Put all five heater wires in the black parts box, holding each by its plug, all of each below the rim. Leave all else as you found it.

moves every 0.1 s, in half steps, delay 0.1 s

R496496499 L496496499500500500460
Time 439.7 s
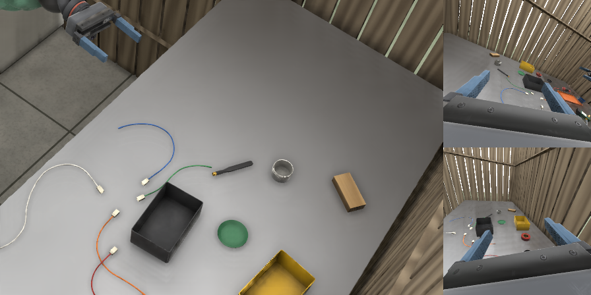C555 R490791341580507560559467426110e342819372 L489805521578507438440480422110e320814560

L497500495507502497460
L496504489516502491460
L495512476533506481460
L493520461549512472460
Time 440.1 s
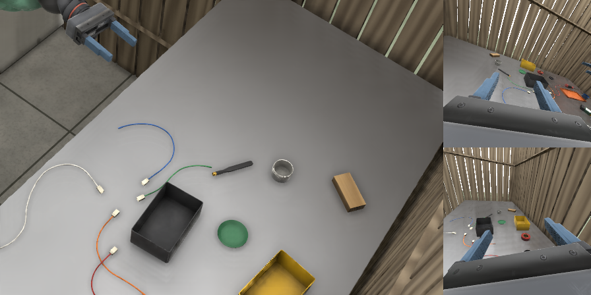C555 R490791341580507560559467426110e342819372 L488806519578510438438493422056e320813560

L493526451566516464475
L493530443576520456500
L491532440578524454500
L491532440578526454500
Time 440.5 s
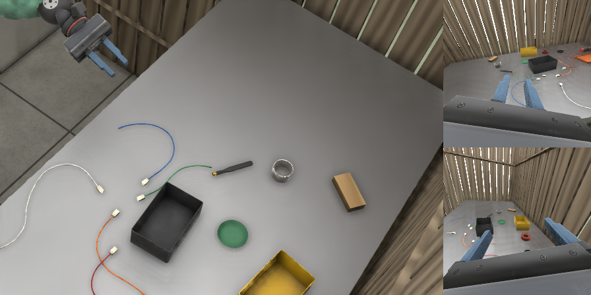C555 R490791341580507560559467426110e342819372 L488813507573520435435548442031e323812565

L492530439579528453500
L492528437577532452500
L490528436577536452500
L492528439574538454500
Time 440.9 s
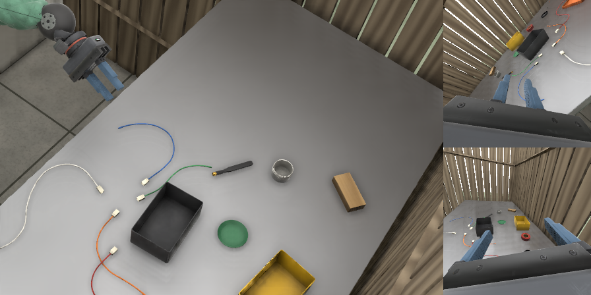C555 R490791341580507560559467426110e342819372 L487819496569531434448585487031e329810572

L490530436572540453500
L490530436570542453500
L490530436570546455500
L491528434568548454500
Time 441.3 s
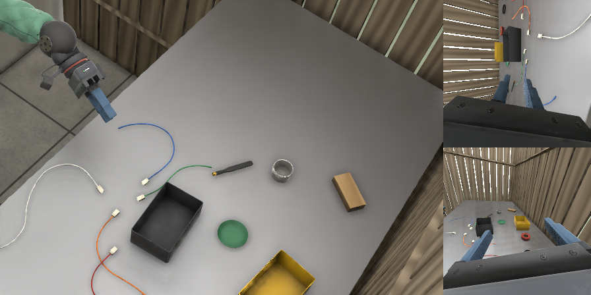C555 R490791341580507560559467426110e342819372 L485826483562543435484588544031e341806583

L489528434566550454500
L489530434564552455500
L489530434564556455500
L489530434561558457500
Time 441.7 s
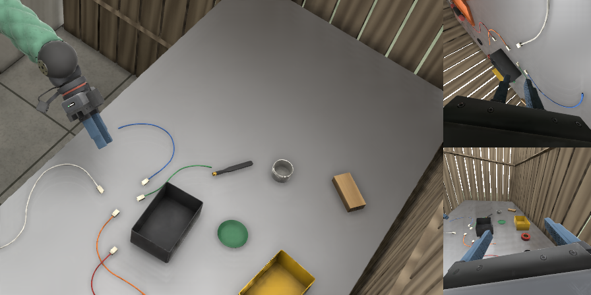C555 R490791341580507560559467426110e342819372 L484833469555555437532556577031e360801591

L486528437559558458500
L488526446552552463500
L490520457539542472500
L492512472525530481500
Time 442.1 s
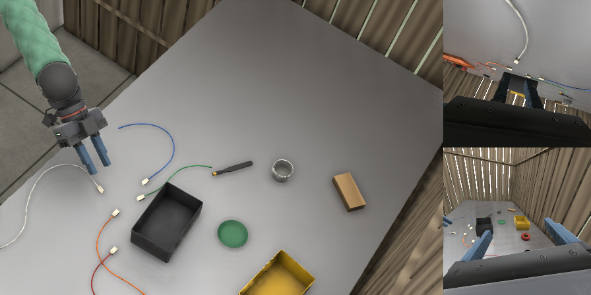C555 R491791341580507560559467426110e342819372 L482840456548565441573507568031e390793596

L493504486512516491500
R496496501
L497496497
hold
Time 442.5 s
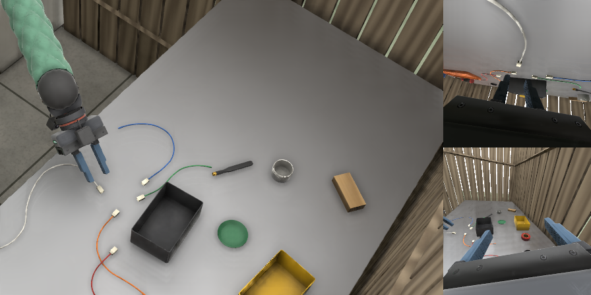C555 R490791341580507560559467426110e342819372 L482841454547566442578500562031e395791596

hold
hold
L496496499
L494494499
hold
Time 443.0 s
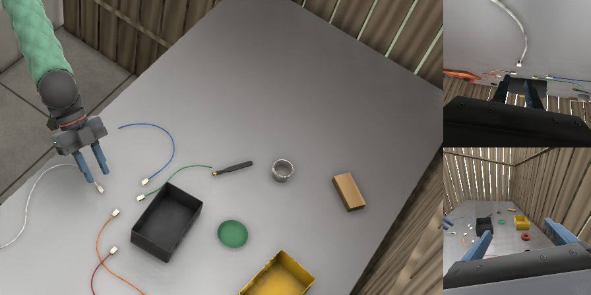C555 R490791341580507560559467426110e342819372 L482840454547566441578500562031e395791596

hold
L498498500
L501508494
L504520491
L507534487
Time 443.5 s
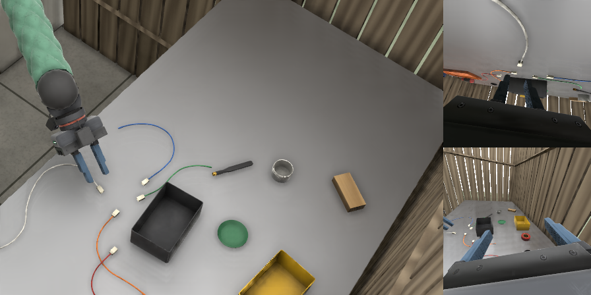C555 R490791341580507560559467426110e342819372 L482842453547566441578500562031e395793595

L507540487
L504532491
L501520496502500500470
hold
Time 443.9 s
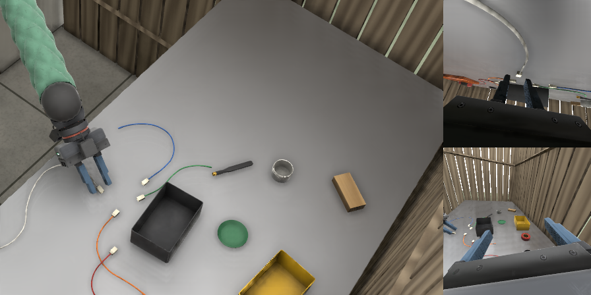C555 R490791341580507560559467426110e342819372 L483849451547566441578500562031e395796592

hold
hold
hold
hold
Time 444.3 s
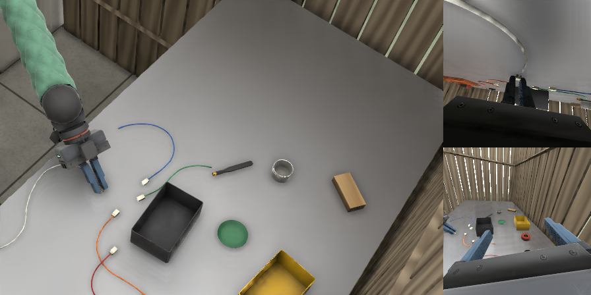C555 R490791341580507560559467426110e342819372 L484850451546567442578500562009e395796591

L496494499
L496482499
L496466499
L497438497
L500416492
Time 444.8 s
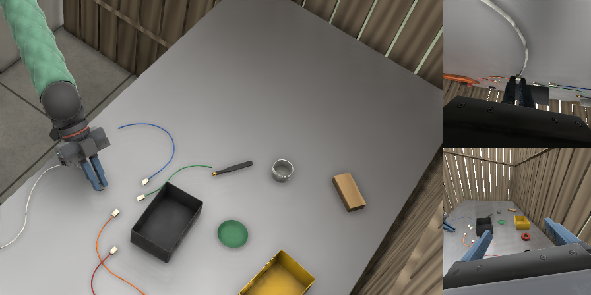C555 R490791341580507560559467426110e342819372 L483846451546567442578500562009e396795592

L506400485499496498500
L513398478499494498500e538498488
L516400475499494498500
L520400474499492498500
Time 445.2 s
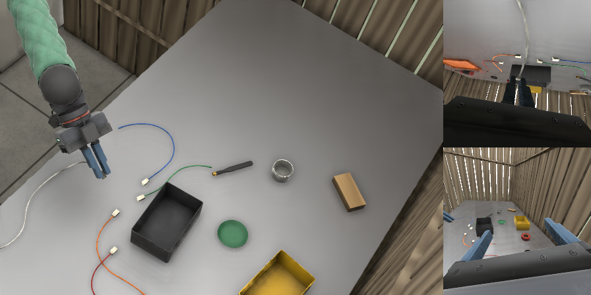C555 R490791341580507560559467426110e342819372 L486824447549566443576500565009e403793591

L518396477497492497500
L515384479497492497500
L512378482497492497500
L512372482499490498500
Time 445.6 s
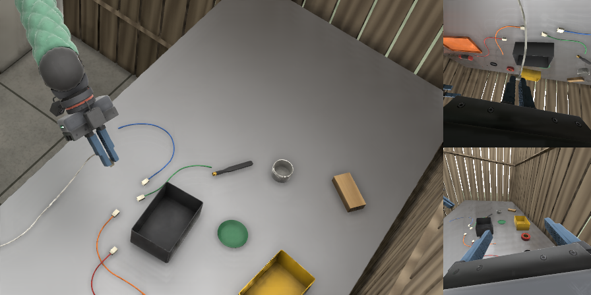C555 R490791341580507560559467426110e342819372 L490804443553564445573500569009e409794587

L509374478499490498500
L509376469499492498500
L511386463499492498500
L515390462497492497500
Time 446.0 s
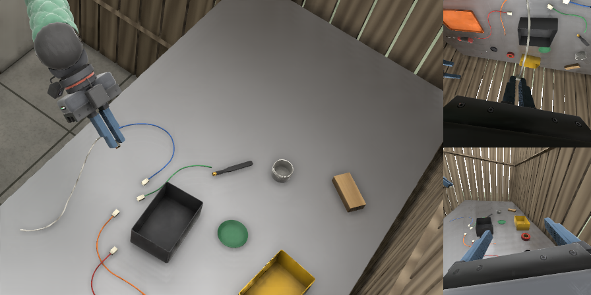C555 R490791341580507560559467426110e342819372 L493777437558563448567499574009e425795575

L524398467497492497500
L537400472499492498500
L558402479499492498500
L576404483499492498500
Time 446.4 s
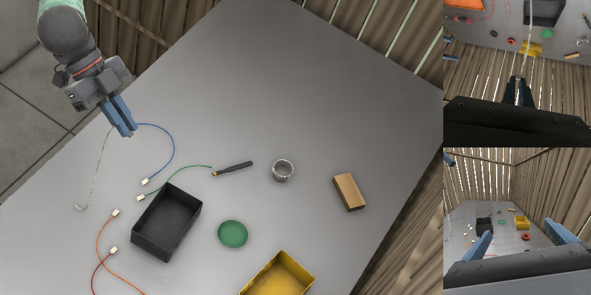C555 R490791341580507560559467426110e342819372 L499759432561561450563500577009e437794564

L588418485499492498500
L596430485497490497500
L592444484497492497500
L578454483499492496500
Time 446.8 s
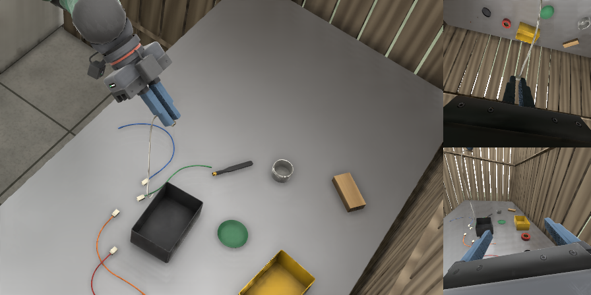C555 R491792341580507560559467426110e341819372 L518744429565560453559500581009e452787552

L557466486
L533476489499496498500
L513486495
L502492499
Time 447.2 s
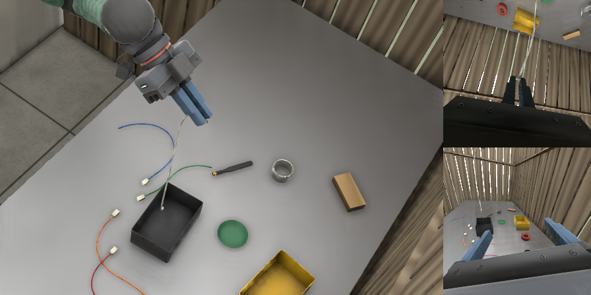C555 R490791341580507560559467426110e341819372 L530738426567559455556500583009e460784544

hold
hold
hold
hold
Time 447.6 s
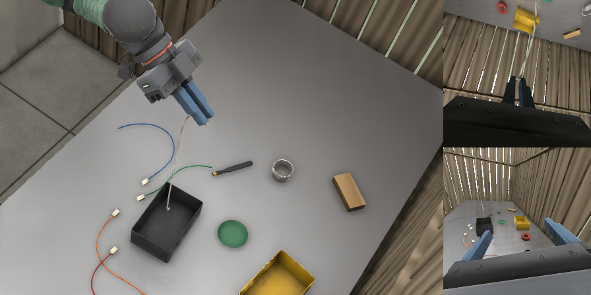C555 R490791341580507560559467426110e341819372 L530738426567558455556500583009e460783544

hold
hold
hold
hold
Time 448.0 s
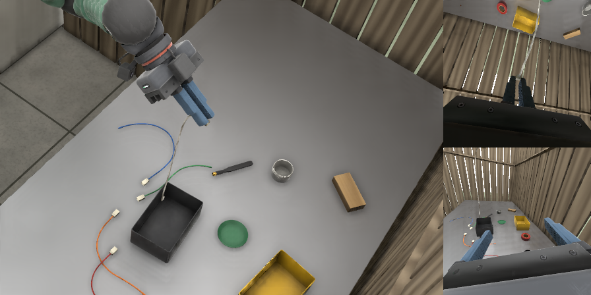C555 R490791341580507560559467426110e341819372 L530738426567558455556500583009e460783544

hold
hold
hold
hold
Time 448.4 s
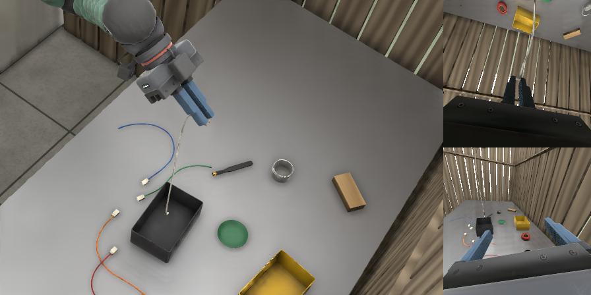C555 R490791341580507560559467426110e341819372 L530738426567558455556500583009e460783544

hold
hold
hold
hold
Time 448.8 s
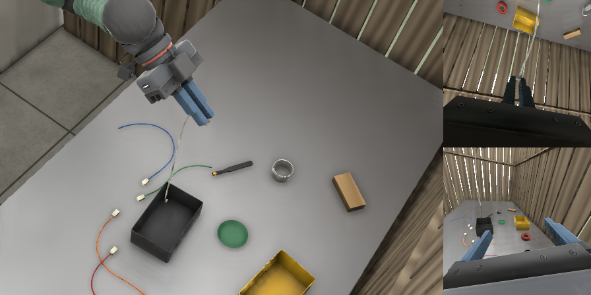C555 R490791341580507560559467426110e341819372 L530738426567558455556500583009e460783544

hold
hold
hold
hold
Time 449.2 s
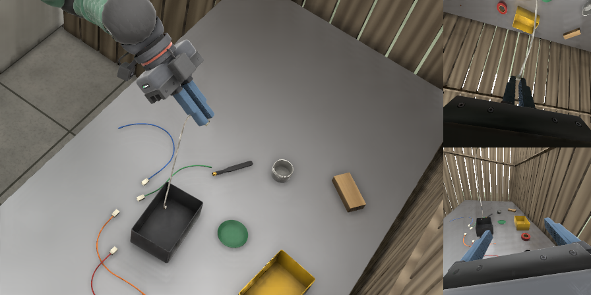C555 R490791341580507560559467426110e341819372 L530738426567558455556500583009e460783544

hold
hold
hold
hold
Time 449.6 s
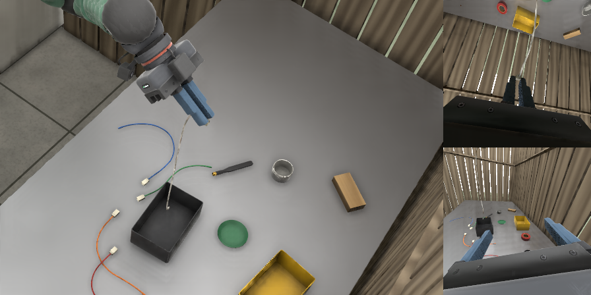C555 R490791341580507560559467426110e341819372 L530738426567558455556500583009e460783544

hold
hold
hold
hold
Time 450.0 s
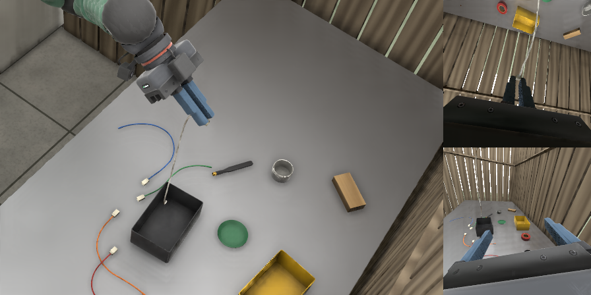C555 R490791341580507560559467426110e341819372 L530738426567558455556500583009e460783544

hold
hold
hold
hold
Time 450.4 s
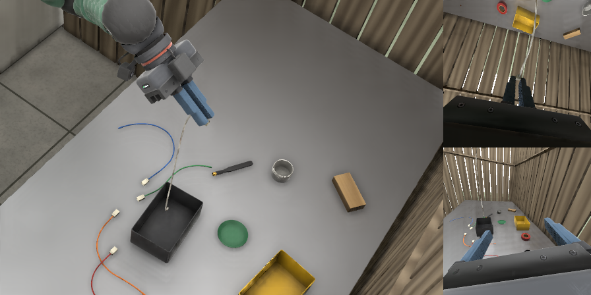C555 R490791341580507560559467426110e341819372 L530738426567558455556500583009e460783544

hold
hold
hold
L490508500501490502500
L482526500503480507500
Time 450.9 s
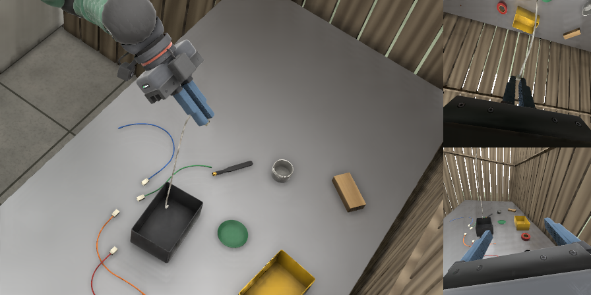C555 R490791341580507560559467426110e341819372 L530738426567558455556500583009e460783544

L475554500502466511500
L478576505501460513500
L491590510500468510500
L509592516498480508500
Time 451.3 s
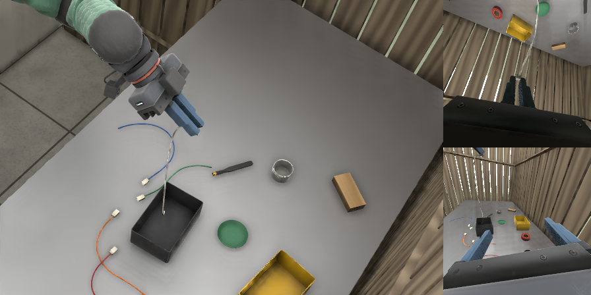C555 R490791341580507560559467426110e341819372 L527748427571563469538502593009e457789538

L520588521498490501500e463526526
L524584522497496497500e461520534
L521578525496494491500
L515572526494490488500
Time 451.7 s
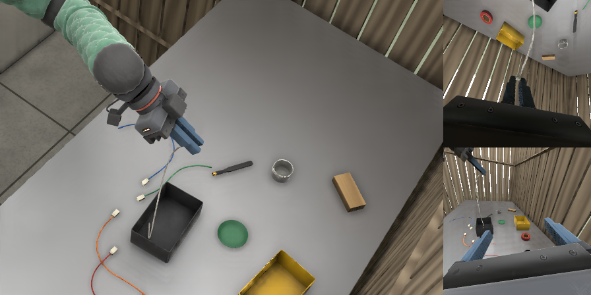C555 R490791342580507560559467426110e341819372 L530767430572565475528505596009e448796544

L507570522495484487500
L504570517495476485500
L500570508496466489500
L498574501499458496500e462550434
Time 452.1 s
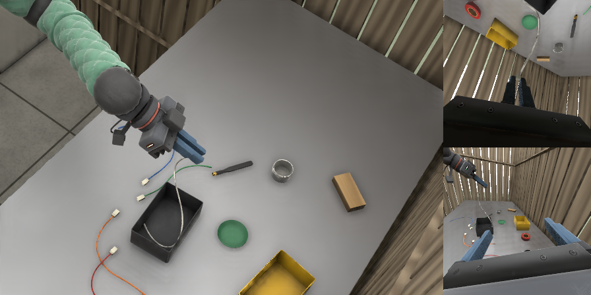C555 R490791341580507560559467426110e341819372 L533783435580557481518506598009e436803547

L496578491500452502500e469550404
L495578485499448506500e473548387
L492578480495446511500e477544378
L489572477495452513500
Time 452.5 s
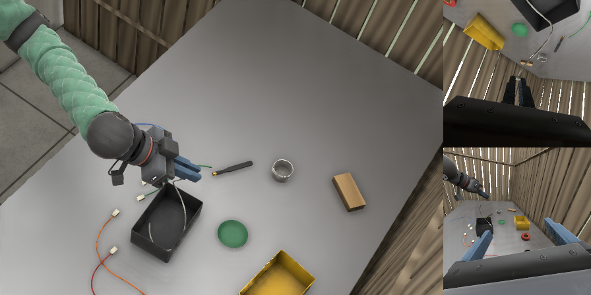C555 R490791341580507560559467426110e341819372 L534799434582557507486508599009e428813532

L487574476494456517500
L486572480492462517500
L482574488490468516500e479514423
L479576495488472516500e474514443
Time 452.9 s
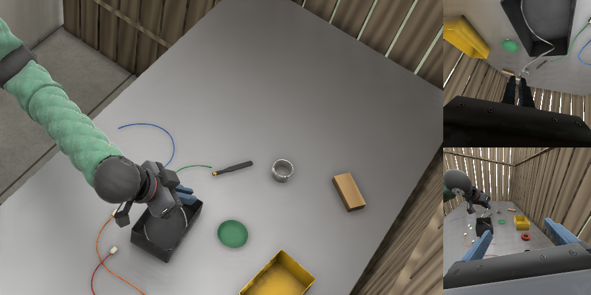C555 R490791341580507560559467426110e341819372 L532815430570566528456509589009e423819512

L476576507487476511500e468514462
L472578516488482509500e461518481
L477574519489496512500e466514504
L483572519488514516500e476510523
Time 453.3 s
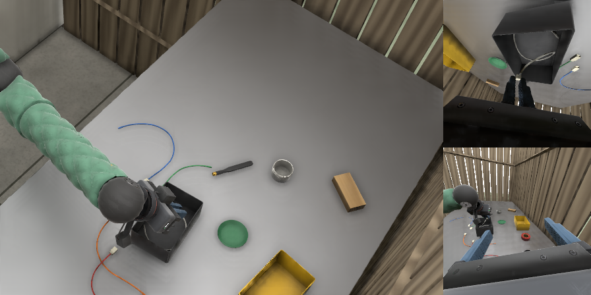C555 R490791341580507560559467426110e341819372 L527834431557576533440511579009e413824506

L495560513491532521500e495500540
L500550510495542523500e510494545
L505532505497538520500e521488534
L504518501499528514500
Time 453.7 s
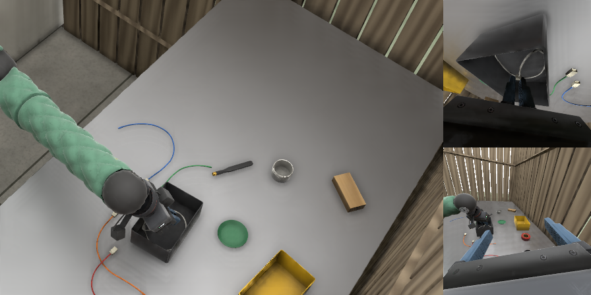C555 R490791341580507560559467426110e341819372 L526845434551584519454508588009e412824513

L502504499498516508500
hold
hold
hold
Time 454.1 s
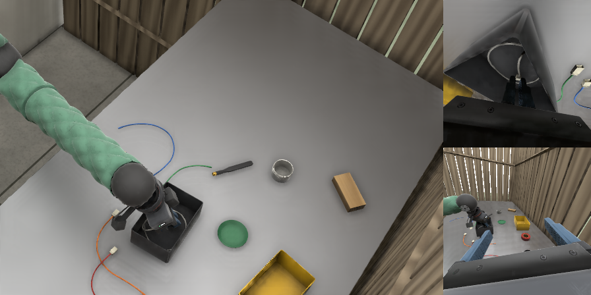C555 R490791341580507560559467426110e341819372 L527848434547587511466507594009e414823517

hold
hold
L498496500500500498513
hold
hold
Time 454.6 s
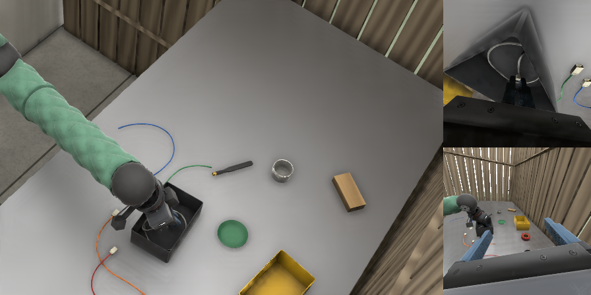C555 R490791341580507560559467426110e341819372 L527848434548587511466507594009e414823517

hold
hold
hold
hold
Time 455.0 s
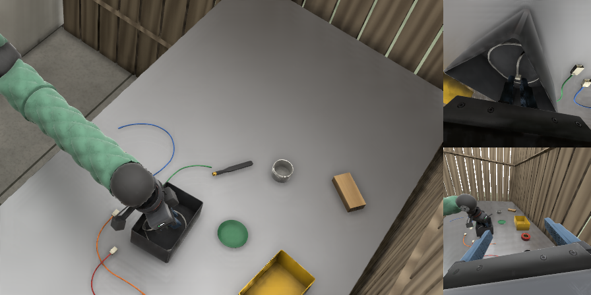C555 R490791341580507560559467426110e341819372 L527848434548587511466507594022e414823517

hold
L494490501
L490476500
L482456496500504500500
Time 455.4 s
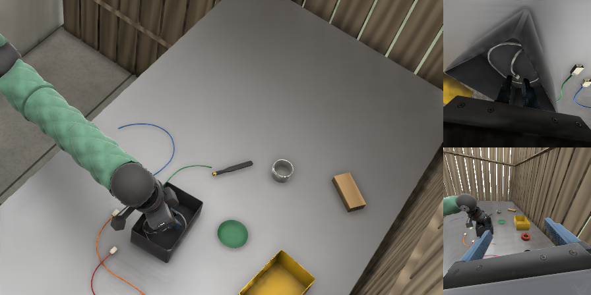C555 R490791341580507560559467426110e341819372 L527847434548587511466507594022e414823517

L475438492502510500500
L470434489502524500508
L471444485502540500500e524486538
L469462483502556500500e527480560
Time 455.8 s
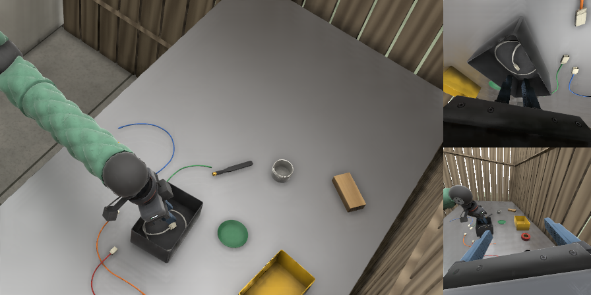C555 R490791341580507560559467426110e341819372 L523837432549587508474506596022e414822520

L470478481502570500500e530472573
L472488481502576500500e531466577
L472492479500578500500e538462575
L470492479500580500500
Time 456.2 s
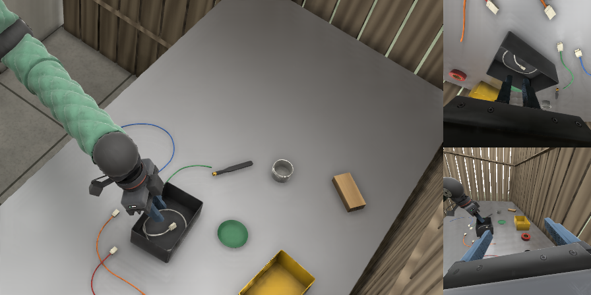C555 R490791342580507560559467426110e341819372 L516832428547587484526504596030e421815539

L468492480502578500500
L466490480502580500500
L466490480500580500500
L468492480498580500500
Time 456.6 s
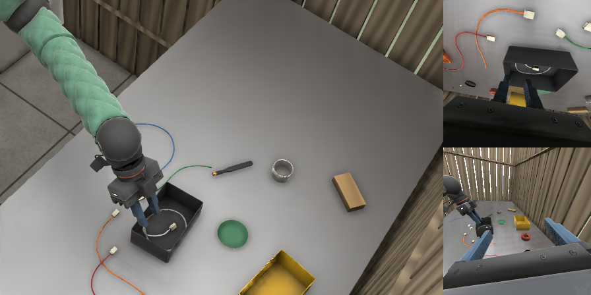C555 R490791341580507560559467426110e341819372 L510831424532587463573503569030e430805552

L467490482500580498500
L467490482500580498500
L467490482500580500500
L467490482498580500500e551466485
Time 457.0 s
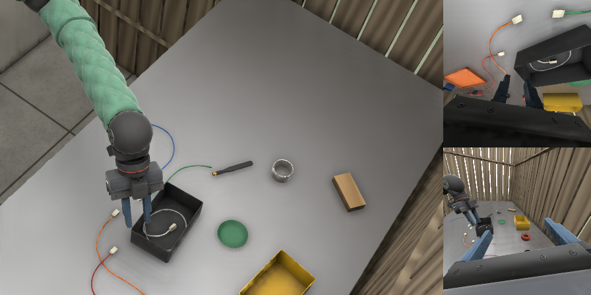C555 R490791341580507560559467426110e341819372 L505830421512587453596501527030e439797557

L467490484498578500500e545474473
L466498486500578500500e543480465
L470506487500572500500
L474526488498560500500
